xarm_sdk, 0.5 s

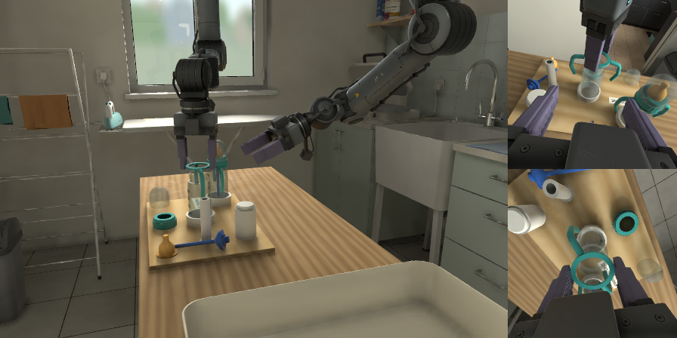R 281 -99 159, 0 -1 -100, 47 -88 0, 59. L 183 -6 177, 68 -60 -43, -66 -75 0, 94. Base. Camera 943 469 375, -82 -51 -26, -52 85 -1
right.set_servo_cartesian([281.4, -98.7, 158.9, 179.9, 0.3, 28.1])
right.set_gripper_position(535)
left.set_servo_cartesian([182.9, -5.7, 176.6, 179.6, -64.6, -41.2])
left.set_gripper_position(850)
base.move(0.0, 0.0, 0.0)

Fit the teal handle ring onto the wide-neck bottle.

right.set_servo_cartesian([282.1, -98.5, 151.4, 180.2, -0.1, 28.1])
right.set_gripper_position(491)
left.set_servo_cartesian([182.0, -7.9, 175.4, 179.8, -64.7, -41.7])
